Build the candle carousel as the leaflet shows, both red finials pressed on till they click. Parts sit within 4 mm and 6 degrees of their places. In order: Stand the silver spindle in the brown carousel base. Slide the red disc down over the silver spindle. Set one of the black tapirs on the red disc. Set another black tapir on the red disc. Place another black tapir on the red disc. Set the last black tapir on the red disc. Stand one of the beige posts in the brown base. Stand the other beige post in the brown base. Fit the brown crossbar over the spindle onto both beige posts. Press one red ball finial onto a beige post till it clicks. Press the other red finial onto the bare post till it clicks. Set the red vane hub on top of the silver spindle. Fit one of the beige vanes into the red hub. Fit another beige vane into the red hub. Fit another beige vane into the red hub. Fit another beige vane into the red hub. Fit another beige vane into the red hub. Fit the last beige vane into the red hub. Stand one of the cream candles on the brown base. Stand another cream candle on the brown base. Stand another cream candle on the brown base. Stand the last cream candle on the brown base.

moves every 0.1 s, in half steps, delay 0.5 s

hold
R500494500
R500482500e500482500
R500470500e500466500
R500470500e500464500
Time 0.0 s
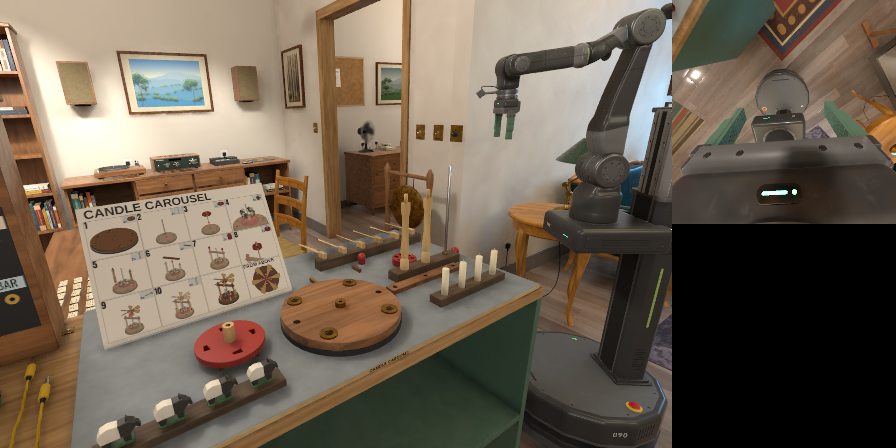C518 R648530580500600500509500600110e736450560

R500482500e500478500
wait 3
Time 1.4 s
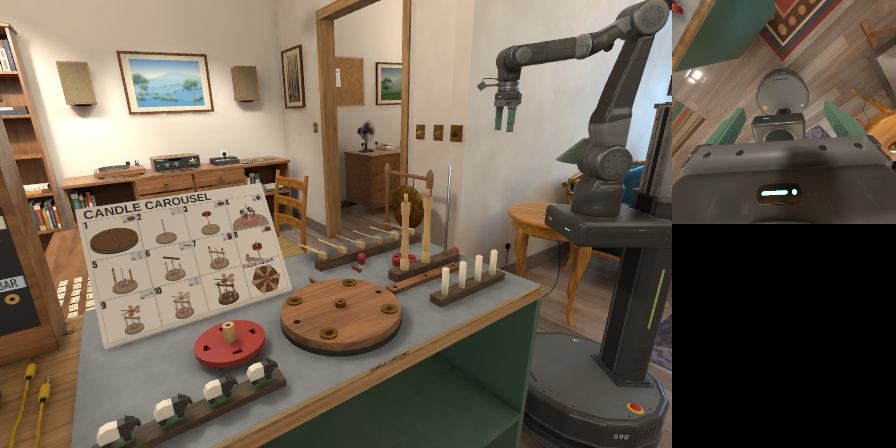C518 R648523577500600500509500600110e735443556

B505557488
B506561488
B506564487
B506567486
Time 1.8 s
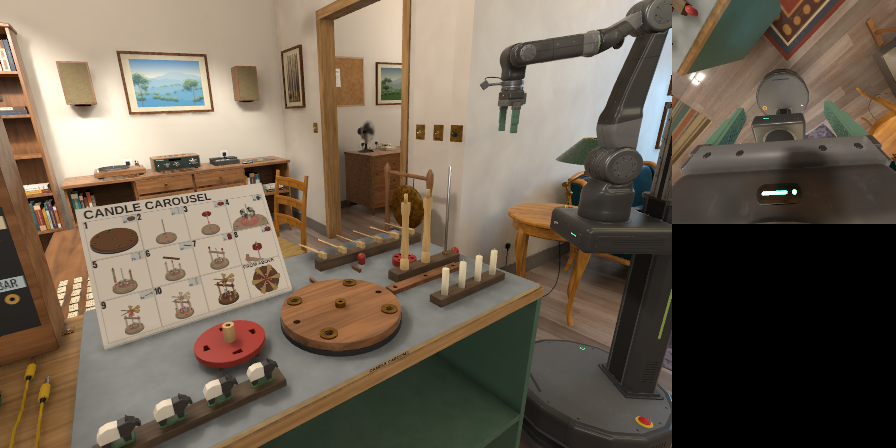C518 R645523561500600500512500599110e732443539

B506569486
B507570486
B507569485
R500500500 B507568485
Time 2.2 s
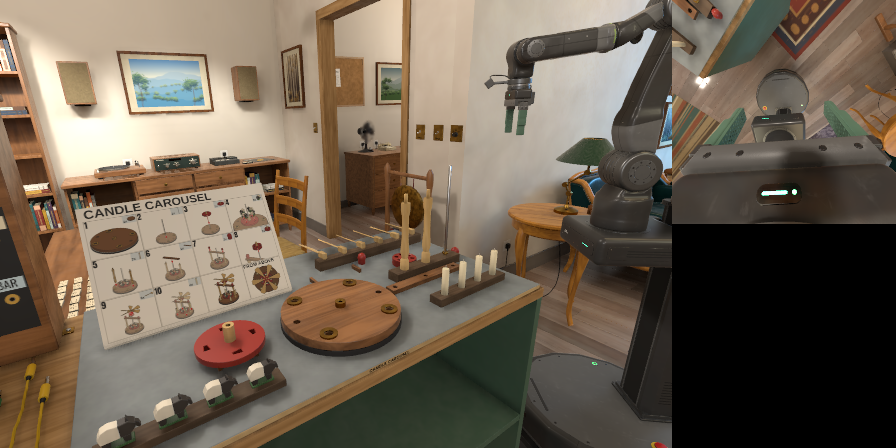C518 R640523539500600500516500599110e726443513

B506567486
B506564487
B505561488
B505556489
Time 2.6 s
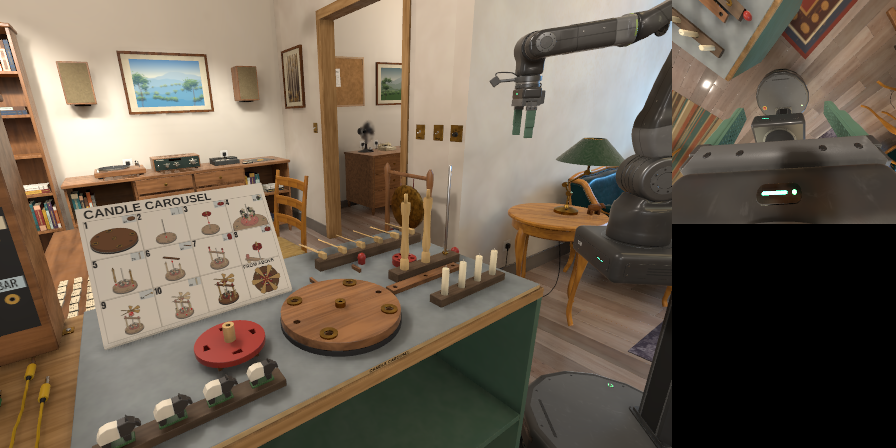C518 R633523513500600500520500598110e718443483

B505551490
B504545490
B503539491
B503533493
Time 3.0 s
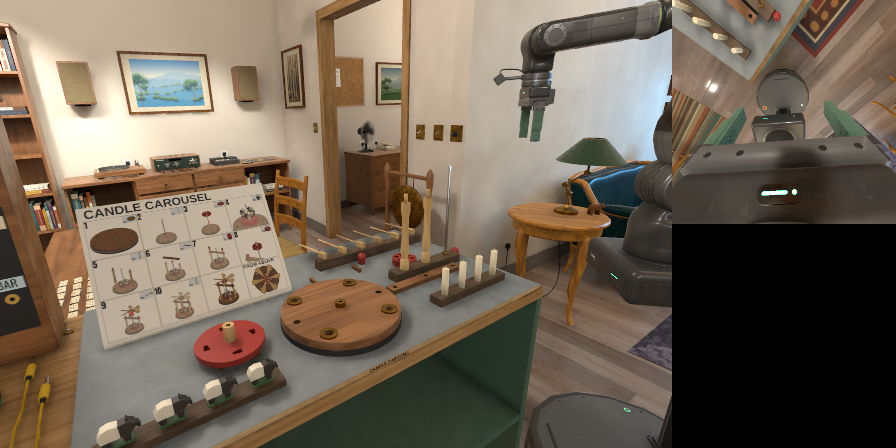C518 R626523489500600500524500597110e710443456

B502526495
B501518497
B501510498
hold
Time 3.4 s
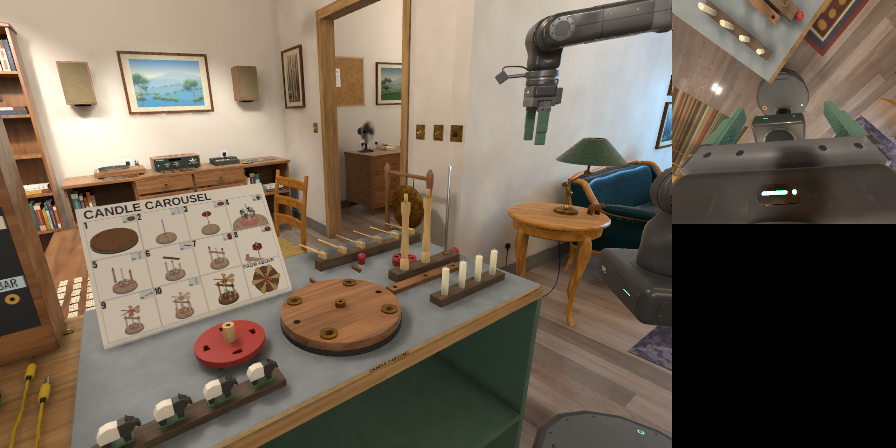C518 R621523472500600500527500596110e703443437

B501504497
B503511493
B506519488
B509525483
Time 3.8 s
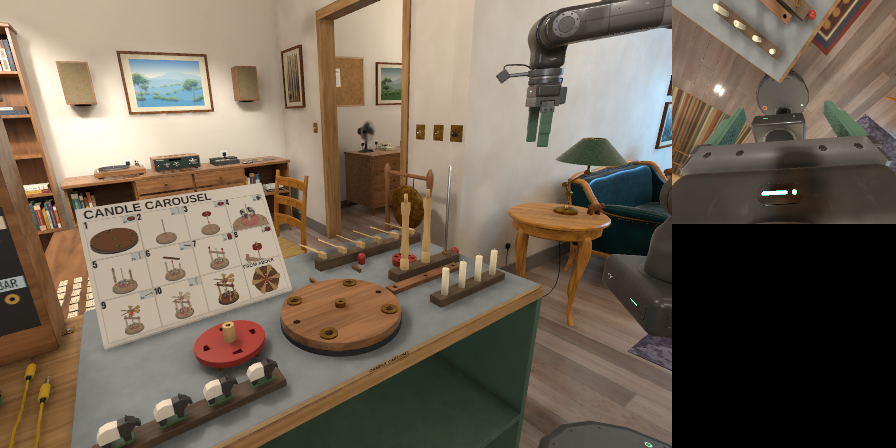C518 R618523465500600500528500596110e700443429

B510531479
B512536475
B514541472
B516546469
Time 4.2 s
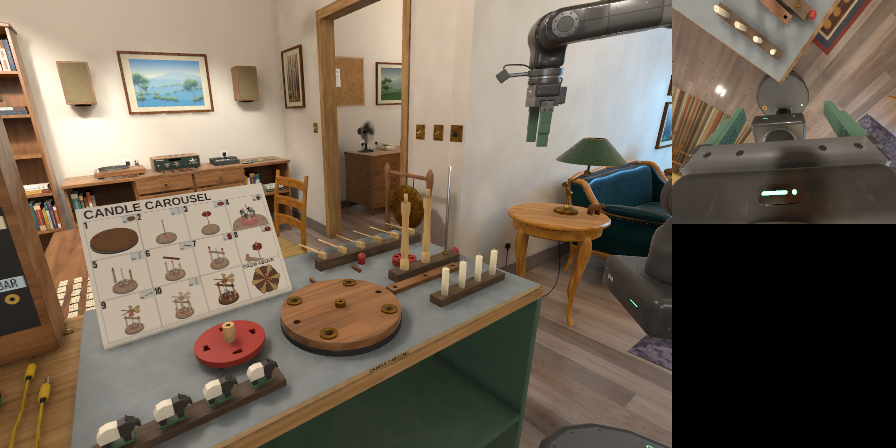C518 R617523464500600500530500595110e698443425

B518551466
B519555462
B521559460
B522561458
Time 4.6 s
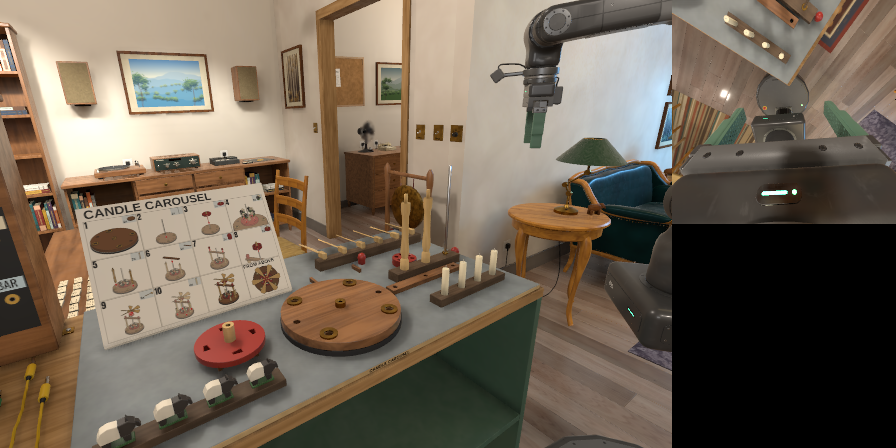C518 R610523457500600500537500593110e688443413

B523563457
B523565455
B524567454
B524567454
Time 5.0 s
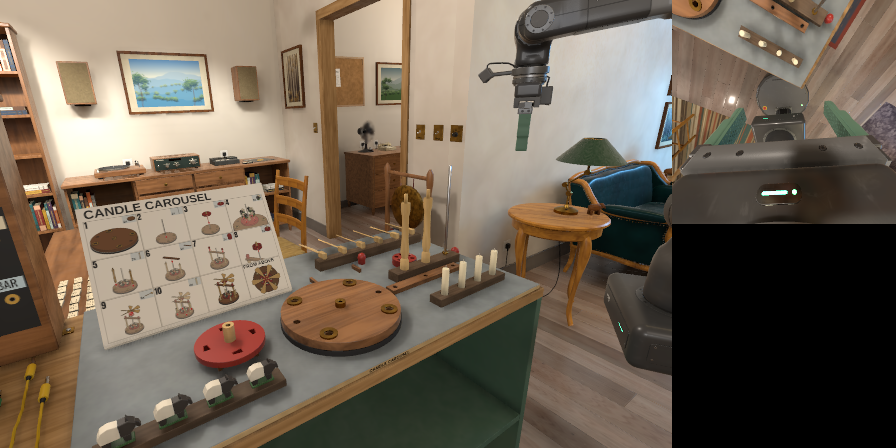C518 R599523447500600500547500588110e671443395

B524567455
B524566455
B523565455
B522563457
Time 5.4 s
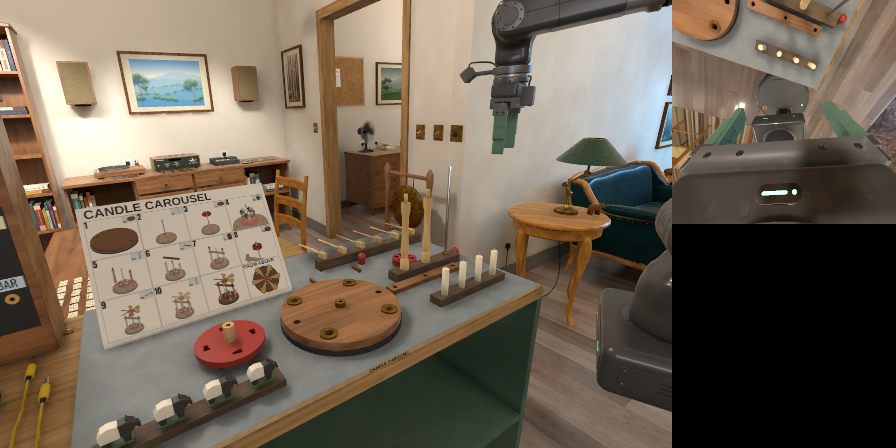C518 R584523438500600500559500581110e649443376

B521560459
B520556461
B519553464
B517549467
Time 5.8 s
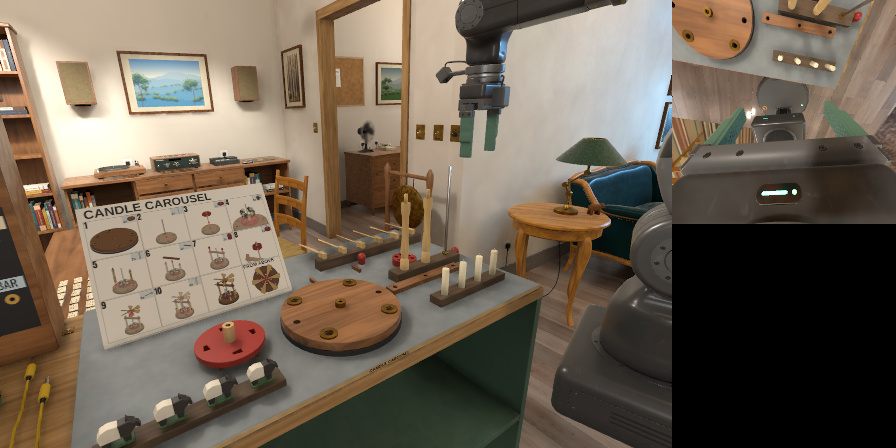C518 R567523430500600500570500572110e623443360

B515544470
B513539473
B511534477
B509528482
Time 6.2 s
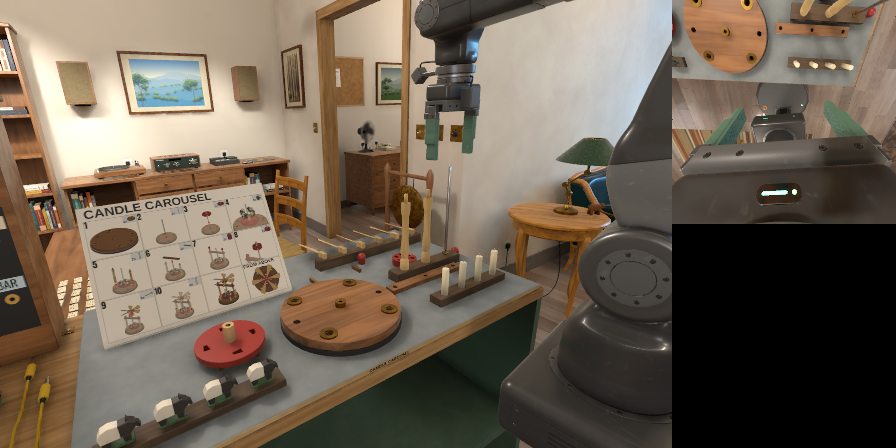C518 R553523425500600500578500563110e599443349

B507521486
B505514490
B503508494
hold
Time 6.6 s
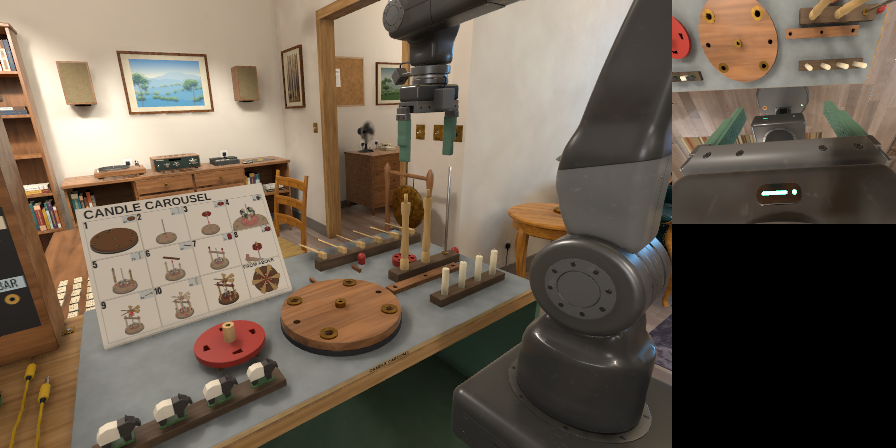C518 R542523423500600500583500556110e582443343

hold
hold
hold
hold
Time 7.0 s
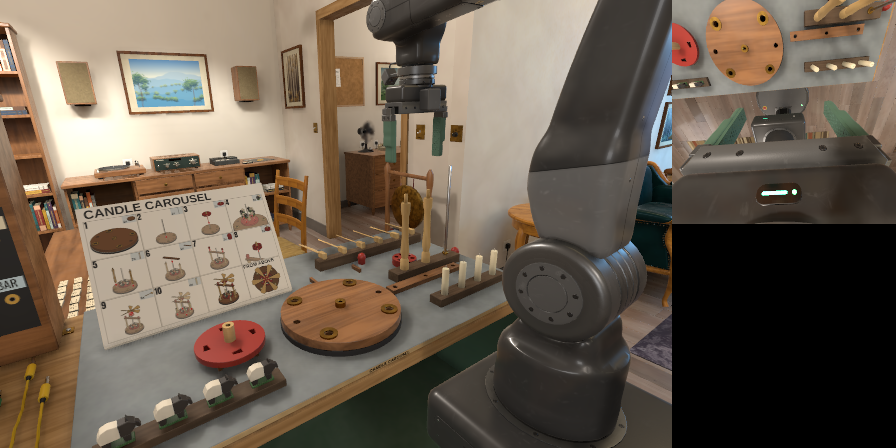C518 R538523423500600500585500553110e575443341

E495503
E476514
E453527
E439535
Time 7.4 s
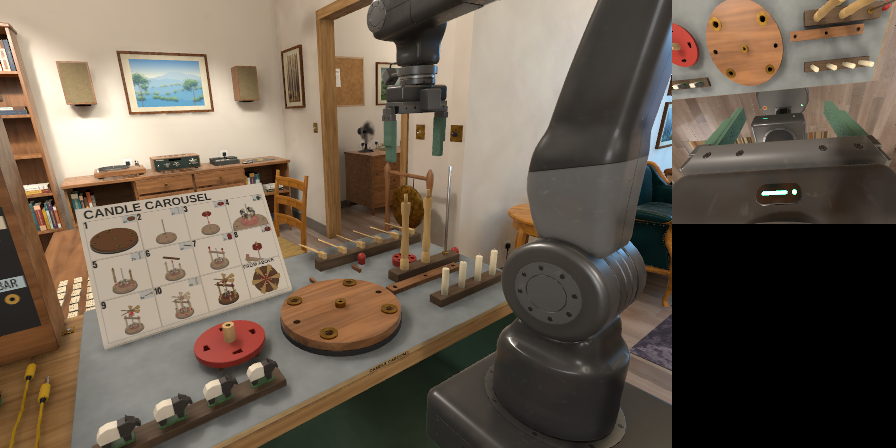C518 R538523423500600500585500553110e575443341

E447531
hold
hold
hold
hold
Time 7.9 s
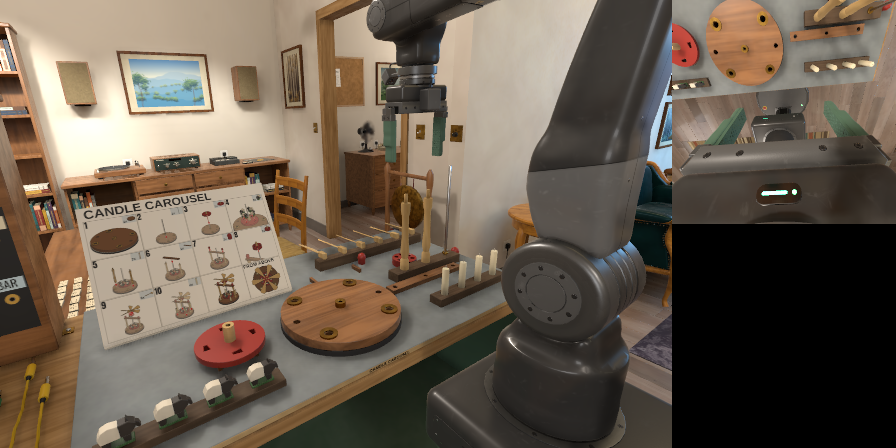C518 R538523423500600500585500553110e575443341

hold
hold
hold
R513506520
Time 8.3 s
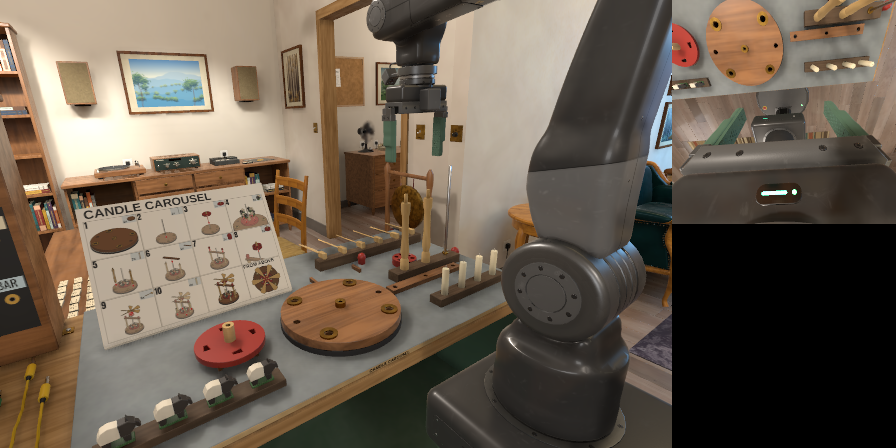C518 R538523423500600500585500553110e575443341

R526512545
R537516569
R546520581500500500475
R549520588
R549516590501500498460
R549514590501500498460
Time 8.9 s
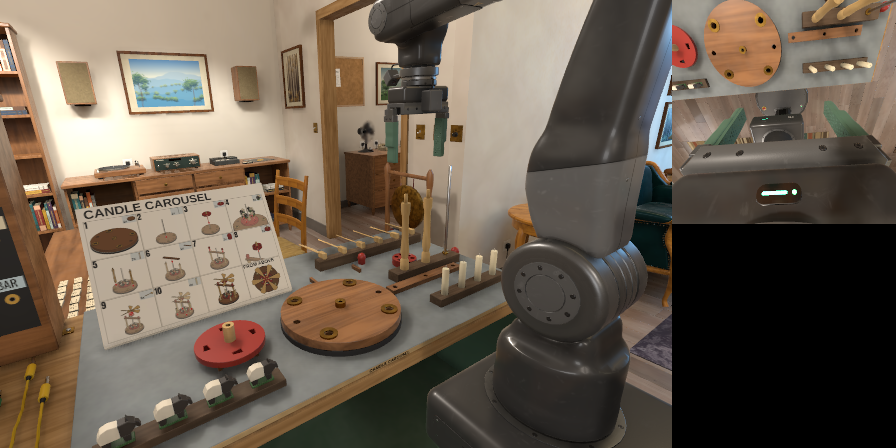C518 R541525427500600500585500553110e573443344

R549512590503500499460
R548510592503500499460
R548508592500498500460
R546508591500498500460
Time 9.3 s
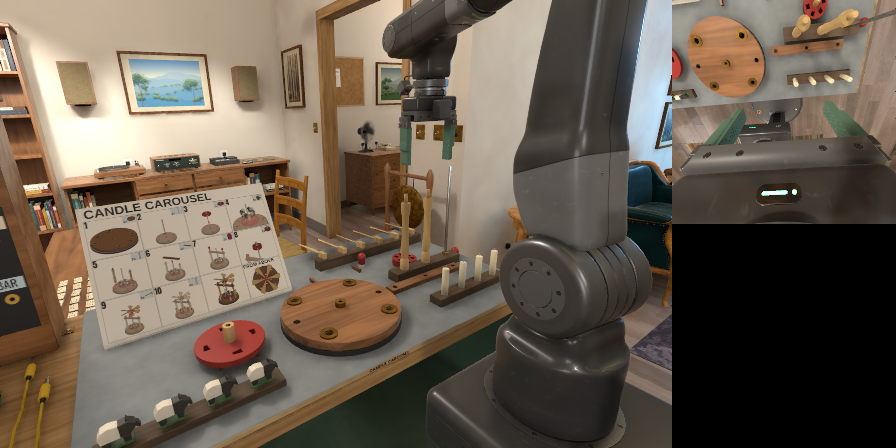C518 R551529446500600499585500553110e566444359

R548508589
R549508588
R546508584
R539506565
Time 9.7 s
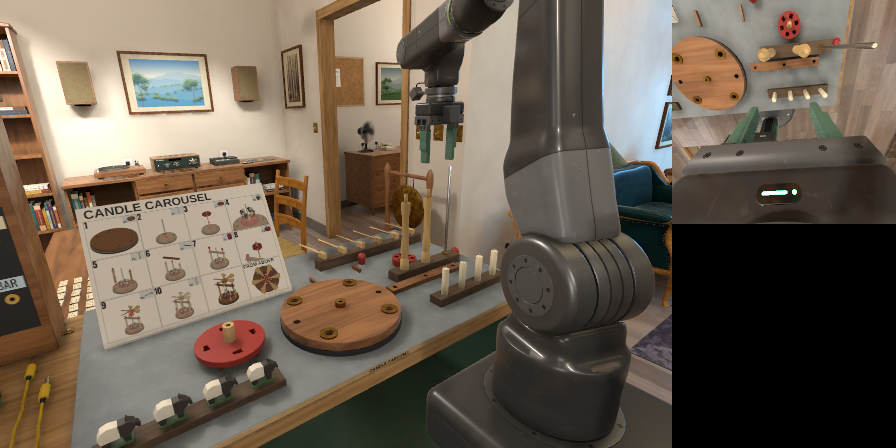C518 R562531467500600499584501554051e564448378

R529506544
R515502521
hold
hold
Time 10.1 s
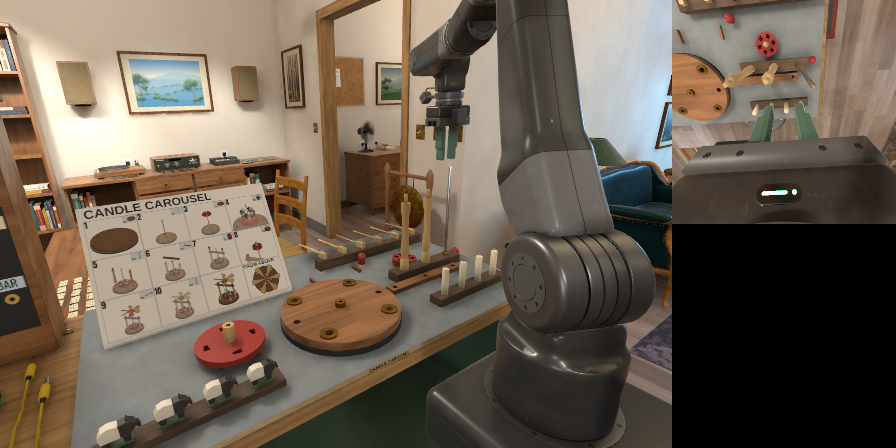C518 R573533487500600499584501554030e566455397

hold
hold
hold
R499496494
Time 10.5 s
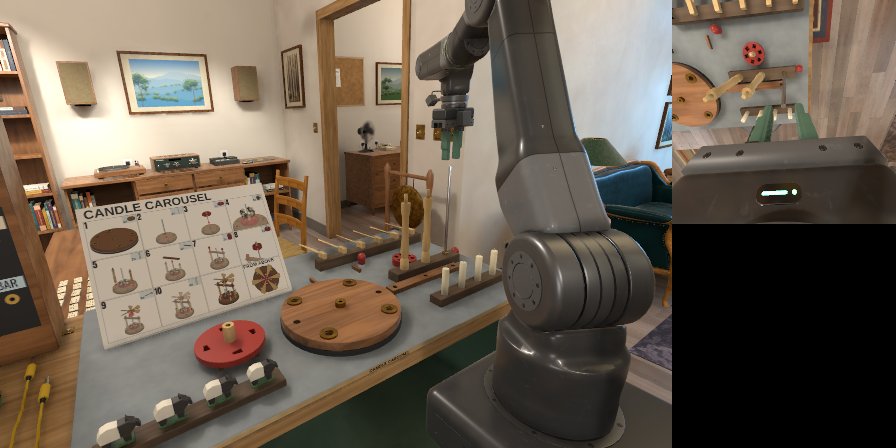C518 R577534493500600500584500554030e567458403

hold
R499496494
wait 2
R499516497
R499534497
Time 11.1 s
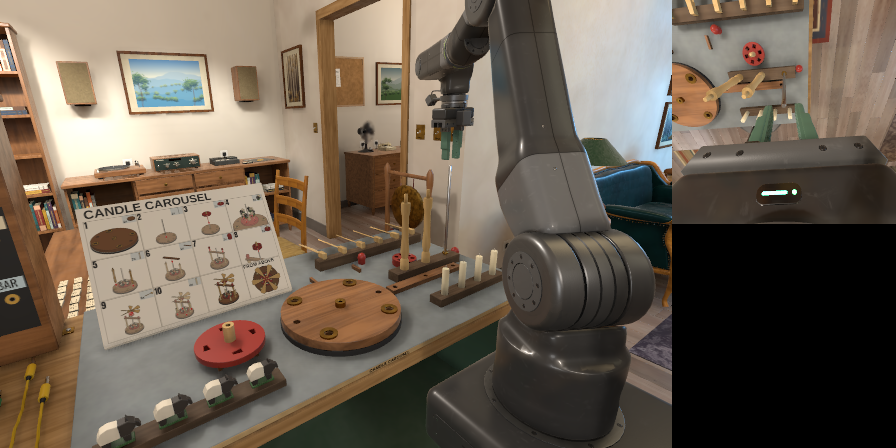C518 R577534493500600500584500554030e567458402

R500542496
R500542496
R500542496
R499536497
R499526497
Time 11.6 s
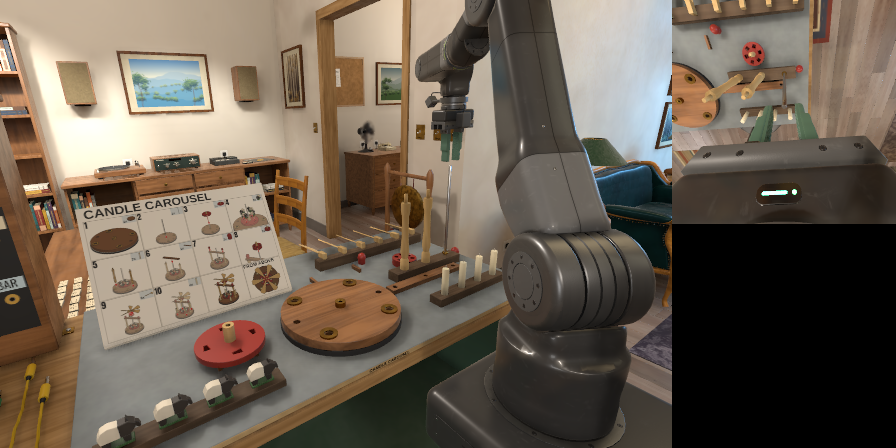C518 R576538493500600500584500554030e567459403

R499516497
R500508496
hold
hold
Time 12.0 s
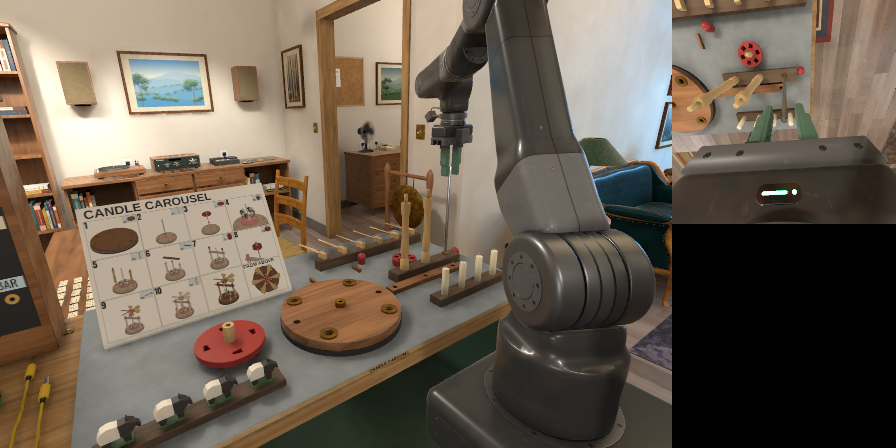C518 R577547493500600500584500554030e567460406

R499496497501500498470
hold
R498498496500500500500
hold
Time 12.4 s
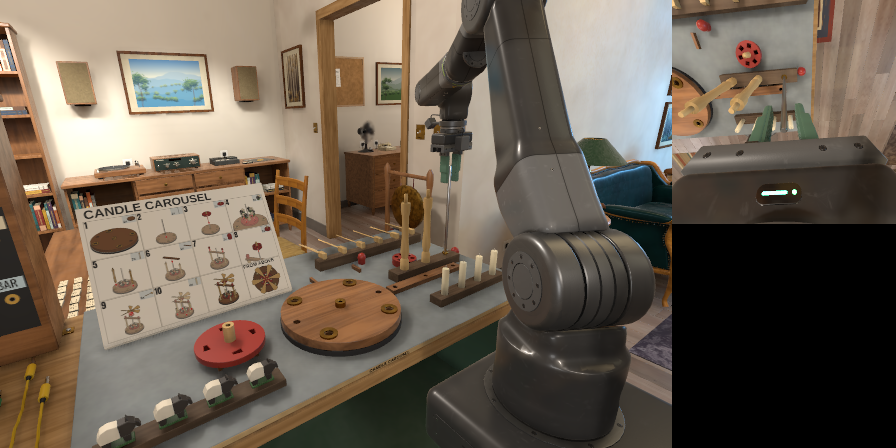C518 R577550493500600500584500554030e567460406

hold
hold
R499494497
R499480497
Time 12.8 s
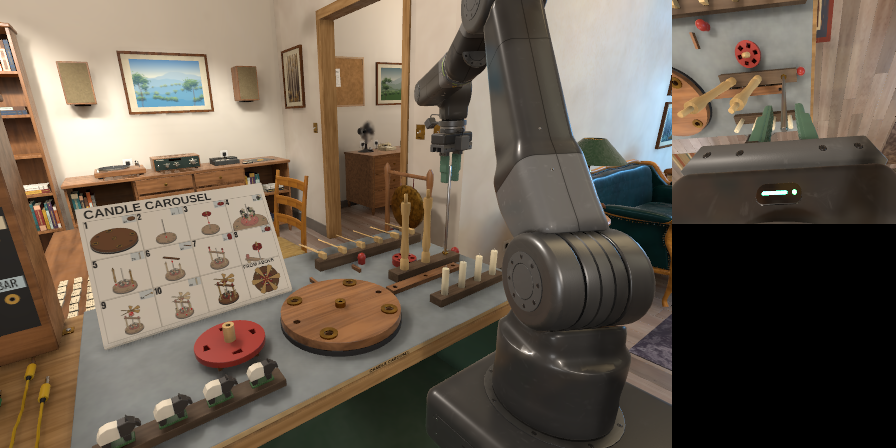C518 R577550493500600500584500554030e566460406

R499462497
R499456494
R495460490
R485468471
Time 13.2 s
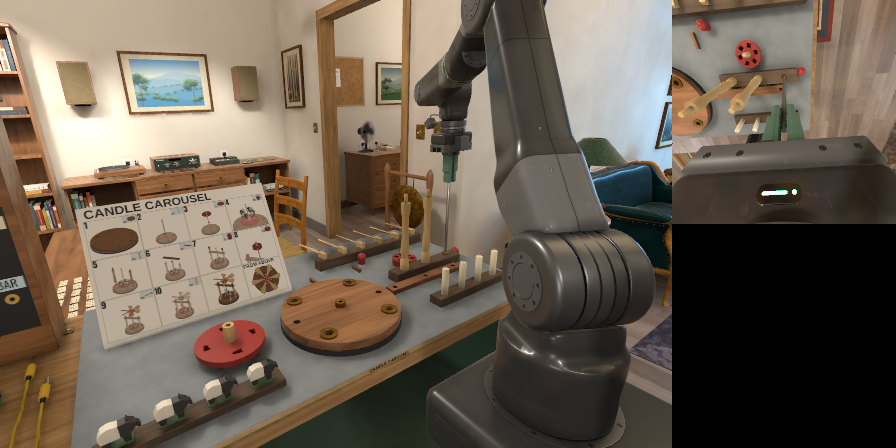C518 R577550493500600500584500554007e566460406

R472474447
R456476427
R445476418
R437480417
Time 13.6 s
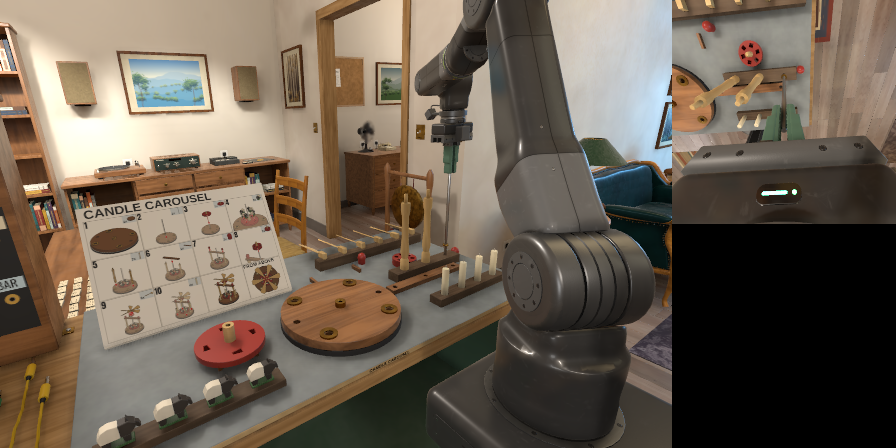C518 R576542492500600500584500554007e567459403

R432482421
R428484426
R424484430
R420484435
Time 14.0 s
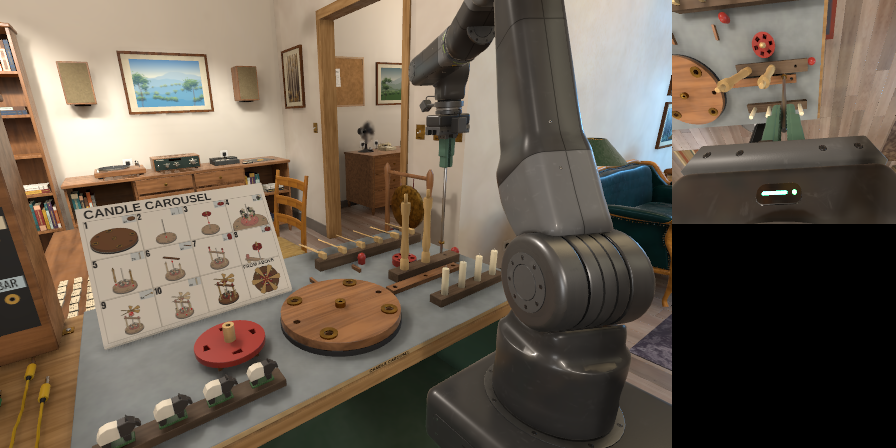C518 R567537479500600500584499554007e564452389

R418486439
R417486440
R414486441
R413490443
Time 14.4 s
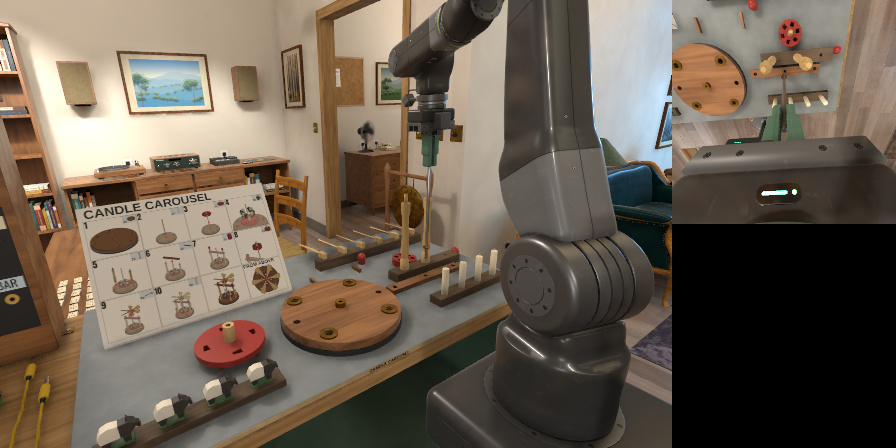C518 R551533462501600500584499554007e562447375

R415492444
R416492442
R417494440
R419500437
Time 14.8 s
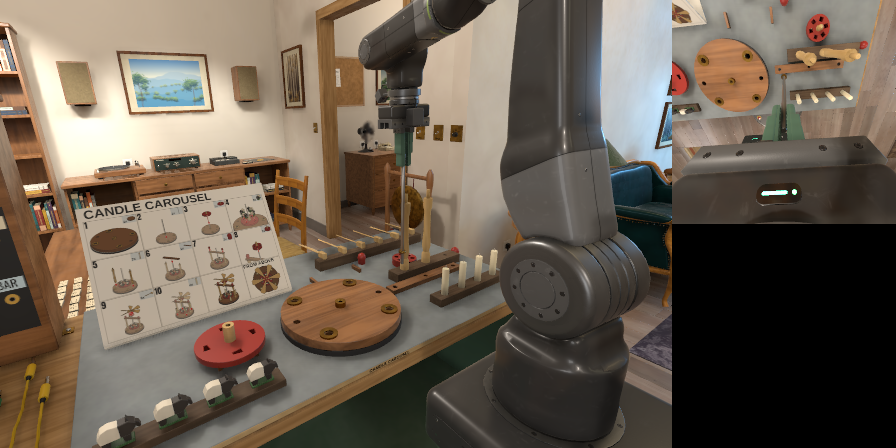C518 R533531449501600500584499554007e561445366

R424506437
R438512444
R455520455
R476526475
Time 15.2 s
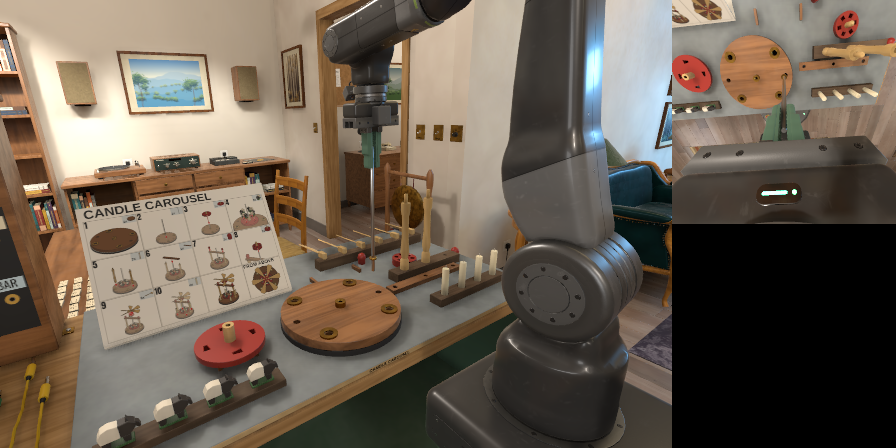C518 R514529437501600500584499554007e559444361

R492528490
R501518498
hold
hold
